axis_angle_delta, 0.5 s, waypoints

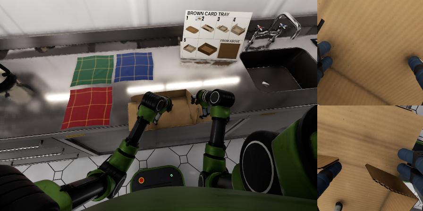R 438 -287 46, 3 1 -100, -94 -35 -3, 78, tips 0 -50 144, 12 46 145, -12 46 145. L 439 -84 23, -2 3 -100, 57 -82 -4, 109, tips 0 64 145, 12 -62 147, -12 -62 147. Base. Camera 98 -11 773, 48 -7 -88, -15 -99 0

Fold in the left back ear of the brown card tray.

right position: -0.1 -0.5 3.6; rotation: -0.14 0.27 0.95 5.1; gripper: 12.6; thumb: 0.0 -2.4 0.2; index: 0.0 2.8 0.2; middle: 0.0 2.8 0.2
left position: 0.1 0.2 3.9; rotation: 0.96 0.24 -0.15 0.1; gripper: 6.6; thumb: 0.0 -2.3 -0.5; index: 0.0 2.1 -0.5; middle: 0.0 2.3 -0.6
base: 0.0 0.0 0.0
